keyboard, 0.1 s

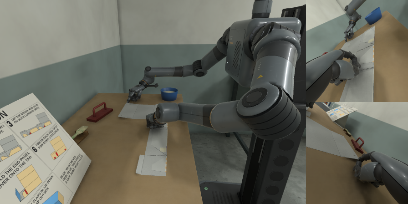R -137 453 1144, -27 93 -26, -65 -38 -66, 0, tips 35 76 97, 29 109 121, 6 40 65, -13 37 59. L 9 447 756, -7 97 22, 39 23 -89, 0, tips 35 -78 94, 30 -111 120, 6 -41 65, -13 -37 59. Base. Camera 440, 0 37 93, 100 1 0

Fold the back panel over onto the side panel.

R> r4 s5 k2 q1 j2 thumb 0 1 -2
